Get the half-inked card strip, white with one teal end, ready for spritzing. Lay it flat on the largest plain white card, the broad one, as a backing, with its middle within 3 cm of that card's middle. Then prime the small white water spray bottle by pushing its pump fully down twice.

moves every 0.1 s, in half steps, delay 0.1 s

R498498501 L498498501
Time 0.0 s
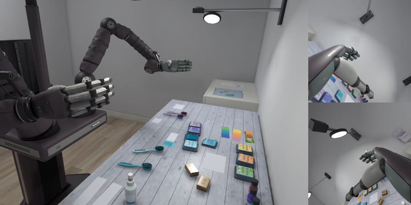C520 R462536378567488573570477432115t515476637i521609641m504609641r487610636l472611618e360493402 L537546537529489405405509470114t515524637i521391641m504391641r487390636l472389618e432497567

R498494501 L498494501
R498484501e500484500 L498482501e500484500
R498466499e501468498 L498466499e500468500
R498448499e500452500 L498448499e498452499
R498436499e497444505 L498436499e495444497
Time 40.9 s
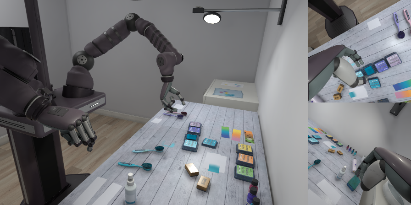C520 R458579369534593509593467487000t522547589i516542641m507535580r491532570l478532563e343482382 L535594494569572488571430488038t515484640i524431641m507431641r491468570l477468562e469491556

hold
hold
hold
hold
hold
hold
hold
hold
hold
hold
hold
hold
R498498501
done
